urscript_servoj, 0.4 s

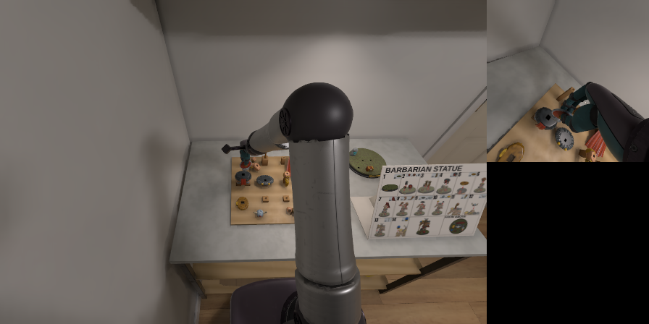R joints -10 38 1 100 -2 5 3, 613 128 165, 0 2 -100, 98 17 0, 0, tips 15 38 124, 24 54 125, 7 54 125, -10 43 56, -22 42 51. Torso joints 785. Base. Camera 21 157 828, 66 -2 -75, -3 -100 0
servoj([-0.1773, 0.6718, 0.0175, 1.7400, -0.0360, 0.0839, 0.0535])
rq_move(254)
set_thumb([0.015, 0.038, 0.124])
set_index([0.024, 0.054, 0.125])
set_middle([0.007, 0.054, 0.125])
set_ring([-0.010, 0.043, 0.056])
set_little([-0.022, 0.042, 0.051])
set_torso([0.785])
set_base([0.000, 0.000, 0.0000])

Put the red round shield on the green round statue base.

servoj([-0.1727, 0.6715, 0.0207, 1.7406, -0.0364, 0.0834, 0.0522])
set_thumb([0.017, 0.054, 0.118])
set_index([0.022, 0.046, 0.122])
set_middle([0.006, 0.046, 0.121])
set_little([-0.021, 0.041, 0.051])
set_base([0.000, -0.068, -0.0019])
